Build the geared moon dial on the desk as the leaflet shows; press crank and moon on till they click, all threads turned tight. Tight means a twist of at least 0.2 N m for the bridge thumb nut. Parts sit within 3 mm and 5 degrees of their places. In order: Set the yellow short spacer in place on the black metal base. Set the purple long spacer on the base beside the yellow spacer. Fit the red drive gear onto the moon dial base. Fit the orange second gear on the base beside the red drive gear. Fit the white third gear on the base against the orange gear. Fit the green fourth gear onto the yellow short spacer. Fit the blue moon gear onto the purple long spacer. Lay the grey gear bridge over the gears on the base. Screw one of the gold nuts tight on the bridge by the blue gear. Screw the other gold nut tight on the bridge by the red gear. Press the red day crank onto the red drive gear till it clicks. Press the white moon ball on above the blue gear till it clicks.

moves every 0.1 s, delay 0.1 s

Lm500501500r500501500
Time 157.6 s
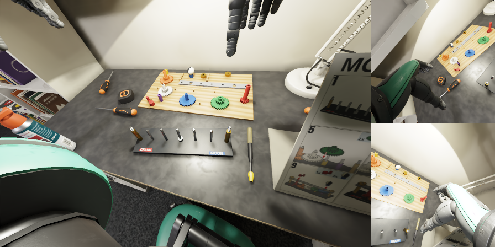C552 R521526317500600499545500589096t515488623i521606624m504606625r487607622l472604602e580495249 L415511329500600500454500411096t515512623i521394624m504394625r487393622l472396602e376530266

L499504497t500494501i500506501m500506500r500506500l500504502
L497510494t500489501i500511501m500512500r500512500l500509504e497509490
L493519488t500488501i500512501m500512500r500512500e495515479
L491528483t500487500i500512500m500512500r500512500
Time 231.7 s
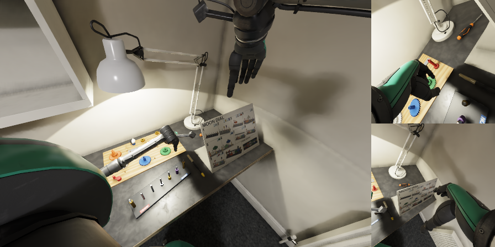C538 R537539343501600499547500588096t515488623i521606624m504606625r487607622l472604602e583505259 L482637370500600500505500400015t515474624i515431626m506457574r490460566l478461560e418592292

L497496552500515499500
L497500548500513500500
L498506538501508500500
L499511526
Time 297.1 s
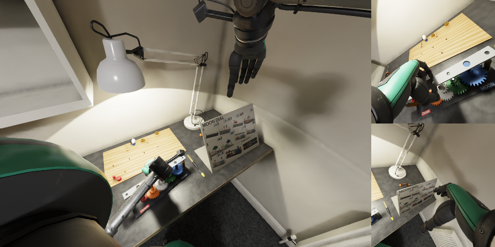C538 R537539343501600499547500588096t515488623i521606624m504606625r487607622l472604602e583505259 L464642331502600500567499426013t516473607i518435608m506455562r490457556l478458550e428606244

L502503497501499498500
L502503497501499498500
L502503497501499498500
L502503497
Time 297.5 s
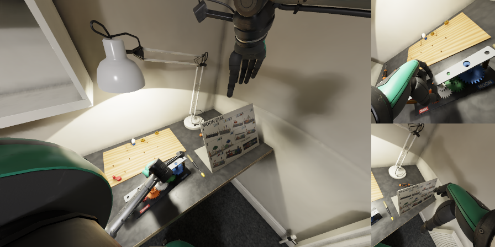C538 R537539343501600499547500588096t515488623i521606624m504606625r487607622l472604602e583505259 L465644329505600501568498427013t516473607i518435608m506455562r490457556l478458550e428606241

L501504498
L501505500e496499502
L500505500e493499505
L500505500e493499505
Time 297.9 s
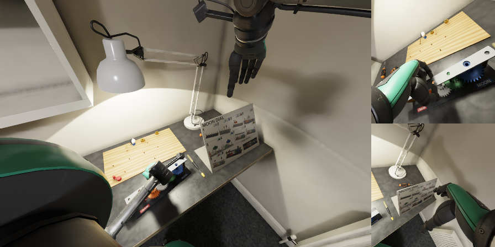C538 R537539343501600499547500588096t515488623i521606624m504606625r487607622l472604602e583505259 L465646328506600502568497427013t516473607i518435608m506455562r490457556l478458550e428605241

L499505500
L500505500
L500505500
L500505500
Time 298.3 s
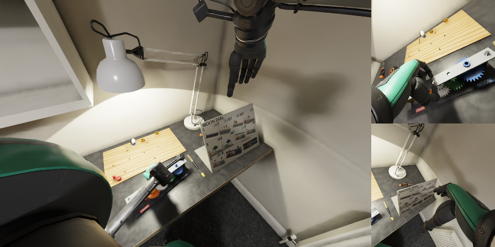C538 R537539343501600499547500588096t515488623i521606624m504606625r487607622l472604602e583505259 L465648328506600502568497427013t516473607i518435608m506455562r490457556l478458550e426605242

L500505500
L500504500t501495498
hold
hold
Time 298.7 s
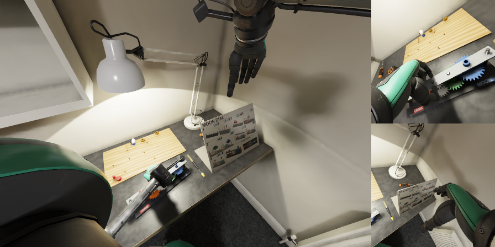C538 R537539343501600499547500588096t515488623i521606624m504606625r487607622l472604602e583505259 L465650328506600502568497427013t517473607i518435608m506455562r490457556l478458550e426605242

hold
L500494499
L500488499
L500484500
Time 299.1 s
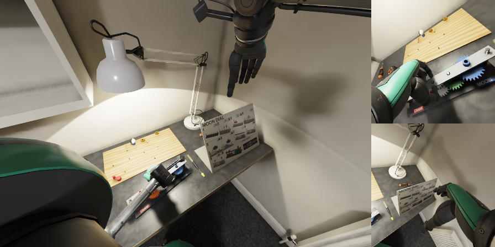C538 R537539343501600499547500588096t515488623i521606624m504606625r487607622l472604602e583505259 L465649328506600502568497427013t517473607i518435608m506455562r490457556l478458550e426605242

L500483500
L500487500
L500493500
L500497500
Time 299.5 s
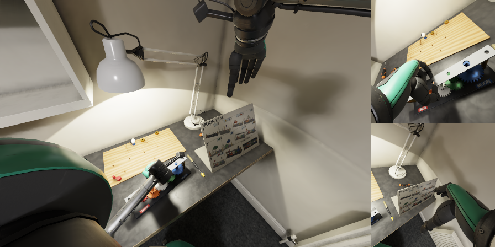C538 R537539343501600499547500588096t515488623i521606624m504606625r487607622l472604602e583505259 L465643328506600502568497427013t517473607i519435608m506455562r490457556l478458550e426605242

hold
hold
L500500500
hold
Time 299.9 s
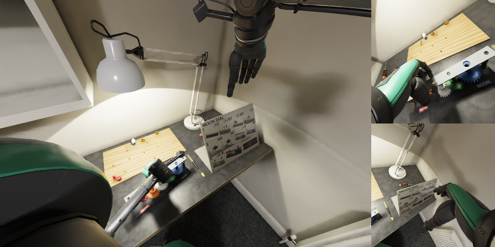C538 R537539343501600499547500588096t515488623i521606624m504606625r487607622l472604602e583505259 L465642328506600502568497427013t517474608i519435608m506455562r490457556l478458550e426605242

hold
L500500500500500499500
L500501500498501497500
L499502500497501496500
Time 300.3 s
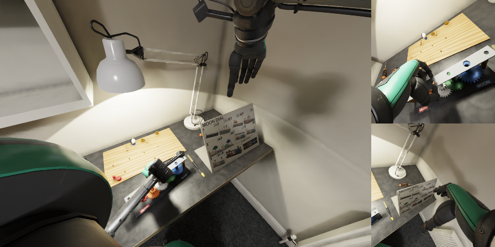C538 R537539343501600499547500588096t515488623i521606624m504606625r487607622l472604602e583505259 L465643328507600502568497427013t517474608i519435608m506455562r490457556l478458550e426605242

L499503501496501495500
L499504501497501495500
L500504500498501496500
L499505499
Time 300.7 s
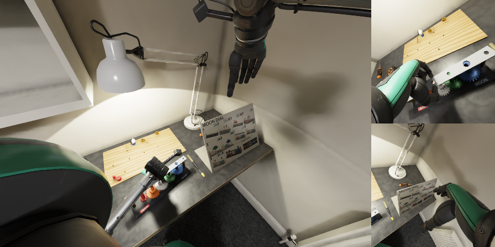C538 R537539343501600499547500588096t515488623i521606624m504606625r487607622l472604602e583505259 L465644329513599497567489426013t517474608i519435608m506455562r490457556l478458550e426605242

L500505500
L500505500
L500505500
L500505500e497499501
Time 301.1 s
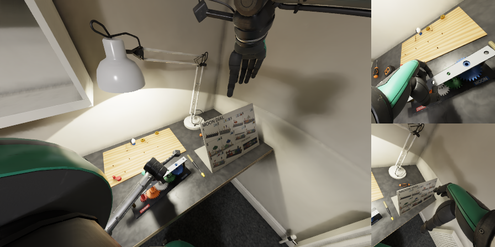C538 R537539343501600499547500588096t515488623i521606624m504606625r487607622l472604602e583505259 L465646329514599496566487426013t517474608i519435608m506455562r490457556l478458550e426605241

L500505500
L500505500
L500505499
L500504499
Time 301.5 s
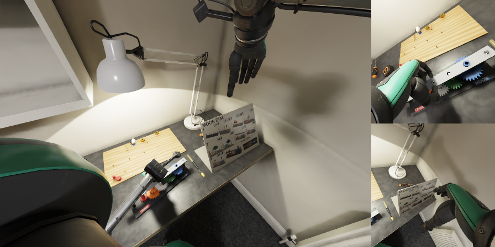C538 R537539343501600499547500588096t515488623i521606624m504606625r487607622l472604602e583505259 L465649329514599496566487426013t517474608i519435608m506455562r490457556l478458550e425605241

L500502500
hold
hold
L500500500
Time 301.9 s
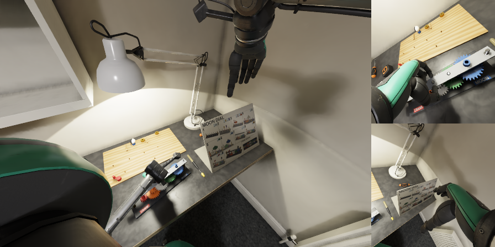C538 R537539343501600499547500588096t515488623i521606624m504606625r487607622l472604602e583505259 L465650328514599496566487426013t517474608i519435608m506455562r490457556l478458550e425605241

Lt501495498i500507498
Lt501497501i499502504m500500501
Lt502504510i497488515m500501504r500501502l500500501
Lt500523517i497469517m500501506l501501503
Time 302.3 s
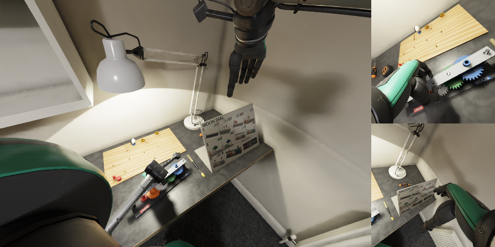C538 R537539343501600499547500588096t515488623i521606624m504606625r487607622l472604602e583505259 L465650329514599496566487426014t517474608i518436609m506455562r490457556l478458550e425605241

Lt495532514i499462509m500502508r500502505
Lt498527505m500501508r500502508l501502507
Lt499516498l500501504
Lt500509498i500498499
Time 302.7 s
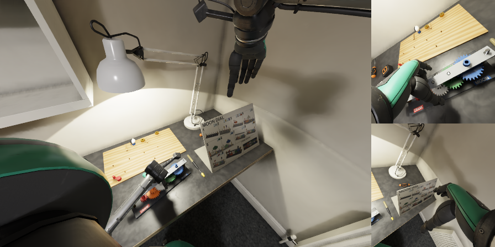C538 R537539343501600499547500588096t515488623i521606624m504606625r487607622l472604602e583505259 L465650328514599496566487426061t515503625i515397624m506457572r490459561l479460555e425605241

Lr500500502l500500502
hold
hold
Ll500501501
hold
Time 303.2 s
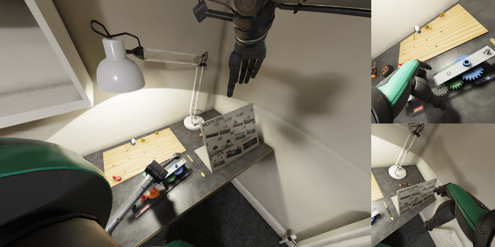C538 R537539343501600499547500588096t515488623i521606624m504606625r487607622l472604602e583505259 L465650328514599496566487426071t515512623i515395624m506457574r490460566l478460559e425605241

L500497500t500496501i500511502
L500490500t500490501i500516502
L499481501t500488501i500516501l501500500
L498472505t500487500i500512500
L494467511t500488500i500512500
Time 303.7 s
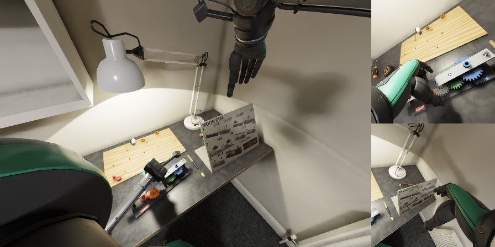C538 R537539343501600499547500588096t515488623i521606624m504606625r487607622l472604602e583505259 L465646329514599496566487426054t515503624i515410625m506457574r490460566l478461560e425605241

L487467521t500488500i500512500
L481472531t500488500i500505500e498502531
L477478539t500489500i500505500
L474483543t500498500i500504500
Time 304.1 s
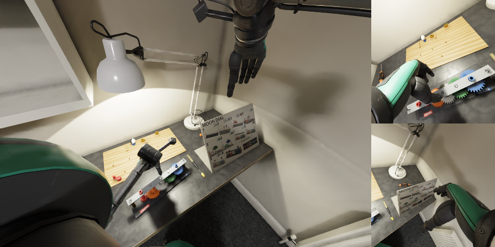C538 R537539343501600499547500588096t515488623i521606624m504606625r487607622l472604602e583505259 L460633337514599496566487426033t515488624i515424625m506457574r490460566l479461560e426606250

L473485544t500502500i500501500
L472483543t500498500i500501500
L472480540i500504500
L472478537t500499500i500501500e492490534
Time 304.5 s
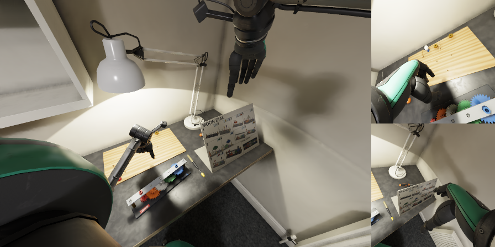C538 R537539343501600499547500588096t515488623i521606624m504606625r487607622l472604602e583505259 L451627352515599496566487426029t515485624i515426625m506457574r490460566l479461560e425605264

L472478535t500498500
L472480531
L477484525
L484489518
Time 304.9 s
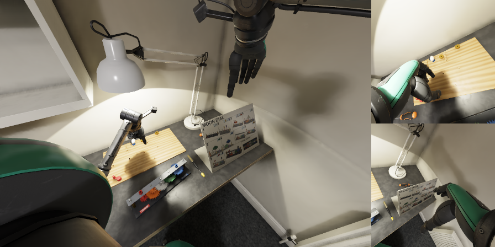C538 R537539343501600499547500588096t515488623i521606624m504606625r487607622l472604602e583505259 L438617369514599496566487426024t515481624i516427625m506457574r490460566l479461560e422601278

L491493510
L496496504
L498499501
hold
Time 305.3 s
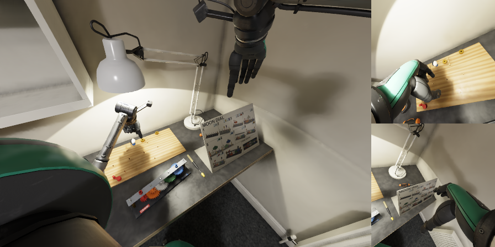C538 R537539343501600499547500588096t515488623i521606624m504606625r487607622l472604602e583505259 L433614374514599496566487426024t515481624i516427626m506457574r490460566l479461560e422599282

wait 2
R500501500 L501501500
R500507500e501507501 L501506500e507510500
R501515500e502516503 L500515500e512521501
R501524501e503525504 L500523500499501500500e515530500
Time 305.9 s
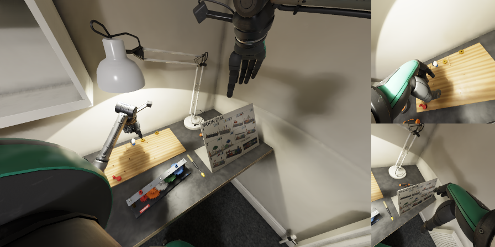C538 R537539343501600499547500588096t515488623i521606624m504606625r487607622l472604602e583505259 L433615374514599496567488426024t515481624i516427625m506457574r490460566l479461560e422599282

R501528502e504527505 L501527500e515531500
R500527501e504525504 L500527500e513529499
R500523500e504523504 L500524500e511527500
R500519499500500500500e503522504 L499520500e509526501
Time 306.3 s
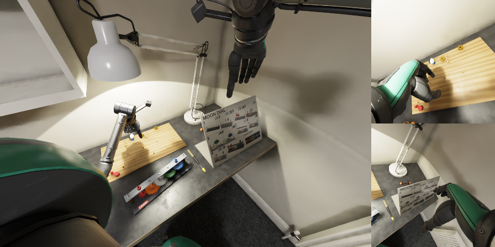C540 R535541340501600499547501588096t515488623i521606624m504606625r487607622l472604602e584506258 L431616371514599495566487426024t515481624i516427625m506457574r490460566l479461560e427602279

R500519499e503522504 L500520499e509526502
R500520500e504523504 L500520500e510527502
R500520500e504523505 L501519500e512527503
R500516499e503521504 L501516500e512527504
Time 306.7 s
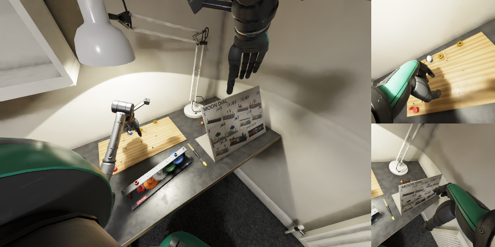C541 R534539337500600499547501588096t515488623i521606624m504606625r487607622l472604602e583505257 L430615368514599495566487426024t515481624i516427625m506457574r490460566l479461560e429603276

R500508498e502514503 Le512521505
R500500498 L499501500501500500500
hold
L500500499
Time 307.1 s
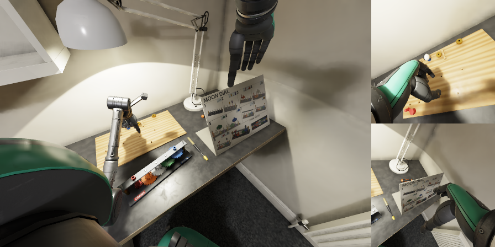C543 R532535334500600499547501588096t515488623i521606624m504606625r487607622l472604602e583503256 L428611365514599496566487426024t515481624i516427625m506457574r490460566l479461560e432603275

hold
hold
L501498505
L502496511
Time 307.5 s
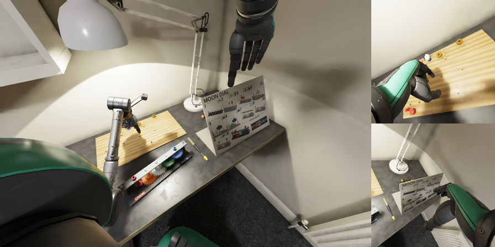C543 R532536334501600499547501588096t515488623i521606624m504606625r487607622l472604602e583503256 L428611366514599496566488426024t515481624i516427625m506457574r490460566l479461560e432603275

L505496523500502501500
L508499533500504502500
L508500536501504502500
L506501533501503502500
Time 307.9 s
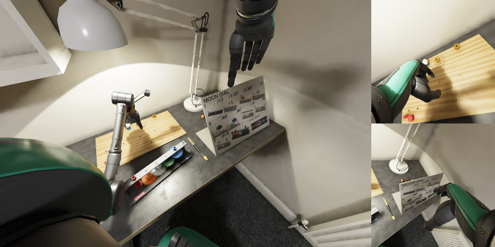C543 R532536334501600499547501588096t515488623i521606624m504606625r487607622l472604602e583503256 L430610374513599495564488424024t515481624i516427625m506457574r490460566l479461560e433600283

L504500531502503503500
L504500532502502503500
L505500539502501503500
L506501547502501504500
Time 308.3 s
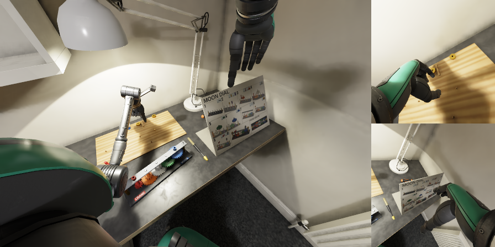C543 R532536334501600499547501588096t515488623i521606624m504606625r487607622l472604602e583503256 L432610387509600496562491422024t515481624i516427625m506457574r490460566l479461560e434595292

L506502552502503505500
L507505552503505505500
L506511546503507504500
L505518538503508503500
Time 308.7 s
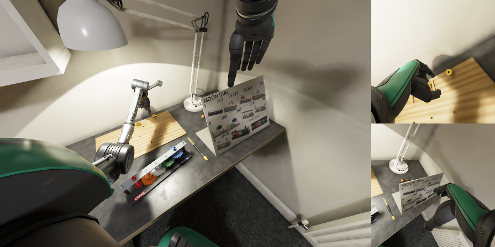C543 R532536334501600499547501588096t515488623i521606624m504606625r487607622l472604602e583503256 L433611408503600497559496419024t515481624i516427625m506457574r490460566l479461560e439584306

L503524525502506502500
L502524514502504501500
L501518505
L501510502
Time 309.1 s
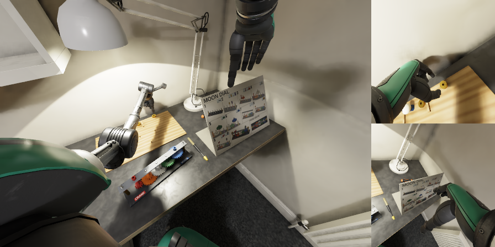C543 R532536334501600499547501588096t515488623i521606624m504606625r487607622l472604602e583503256 L434620419500600499552499415024t515481624i516427625m506457574r490460566l479461560e443576313

hold
L501501500
hold
hold
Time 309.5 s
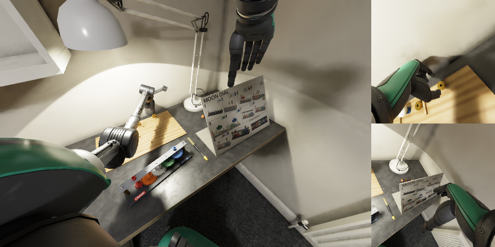C543 R532536334500600499547501588096t515488623i521606624m504606625r487607622l472604602e583503256 L435622420500600500552500414024t515481624i516427625m506457574r490460566l479461560e443576313

hold
L499506499
L499513499
L499520498
L499521499t500497500i500503500
